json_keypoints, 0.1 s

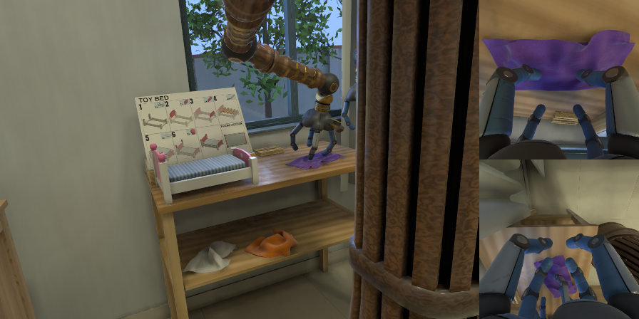R 635 -457 879, 0 1 -100, -68 73 1, 45, tips 0 -32 179, 33 0 179, 0 32 179, -32 0 179. L 681 -230 806, 33 9 -94, -82 51 -24, 97, tips 0 58 179, 59 0 179, 0 -58 179, -59 0 179. Base. Camera -446 514 1144, 90 -34 -26, -37 -92 -8
{"right": {"points": [634.7, -458.0, 998.7, 656.8, -480.8, 878.6, 612.6, -433.6, 878.9], "thumb": [0.0, -31.9, 179.1], "index": [32.7, 0.3, 179.2], "middle": [-0.1, 32.4, 178.7], "ring": [-32.5, -0.1, 179.1]}, "left": {"points": [641.9, -241.0, 918.8, 632.7, -200.4, 791.9, 729.4, -260.5, 819.8], "thumb": [0.0, 58.5, 179.0], "index": [59.2, -0.2, 179.2], "middle": [-0.1, -58.4, 179.1], "ring": [-58.8, 0.2, 179.1]}, "base": [0.0, 0.0, 0.000]}

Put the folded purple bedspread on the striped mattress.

{"right": {"points": [634.7, -458.0, 998.8, 656.7, -480.8, 878.6, 612.5, -433.6, 879.0], "thumb": [0.0, -31.6, 179.0], "index": [32.5, 0.4, 179.2], "middle": [0.1, 32.5, 178.8], "ring": [-32.8, -0.2, 179.3]}, "left": {"points": [642.8, -241.0, 913.7, 633.4, -200.2, 786.8, 730.4, -260.6, 814.7], "thumb": [0.0, 58.5, 179.1], "index": [59.4, -0.5, 179.2], "middle": [-0.1, -58.8, 179.2], "ring": [-59.2, 0.2, 179.2]}}
